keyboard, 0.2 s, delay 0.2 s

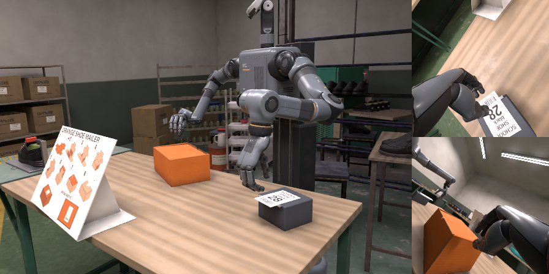R -145 304 1571, -10 67 -74, -13 -74 -66, 14, tips 17 31 124, 25 62 125, 6 63 125, -14 62 121. L 142 317 886, 42 87 24, 77 -48 42, 28, tips 17 -24 123, 26 -69 125, 6 -69 124, -15 -69 121. Base. Camera 1239, -1 21 98, 100 4 0

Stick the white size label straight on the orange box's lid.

R> x1 L> s1
